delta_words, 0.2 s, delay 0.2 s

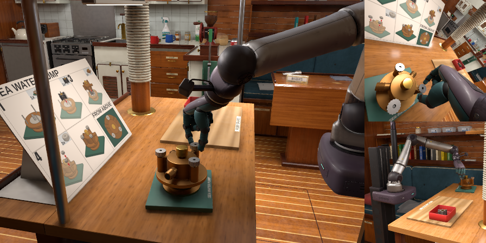R 36 317 684, 1 100 -1, -53 1 85, 16, tips 16 25 125, 15 69 125, 7 44 64, -10 42 57, -22 42 52. Base. Camera 432, 0 36 93, 100 -1 0

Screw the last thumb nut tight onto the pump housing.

R up 2 ccw 53 open 1t500499500i500501500m500499510r500498508l502497506 B500500500
